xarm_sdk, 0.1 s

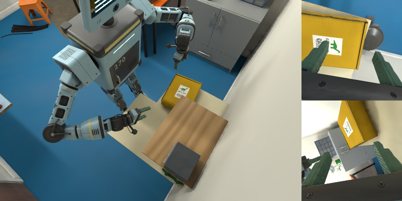R 333 -143 949, 32 85 -42, -15 -40 -91, 77. L 318 256 1017, 0 -1 -100, -4 100 -1, 80. Base. Camera 639 -453 1936, -30 35 -89, 80 59 -3
right.set_servo_cartesian([333.3, -143.1, 948.7, -115.1, 0.1, -20.6])
right.set_gripper_position(593)
left.set_servo_cartesian([317.7, 256.4, 1017.5, -179.2, 0.1, -177.6])
left.set_gripper_position(614)
base.move(0.0, 0.0, 0.0)

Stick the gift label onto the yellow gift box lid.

right.set_servo_cartesian([313.9, -179.1, 956.8, -115.2, 0.6, -25.6])
right.set_gripper_position(617)
left.set_servo_cartesian([317.7, 256.5, 1017.3, -179.2, 0.2, -177.5])
base.move(0.0, -0.1, 0.0)
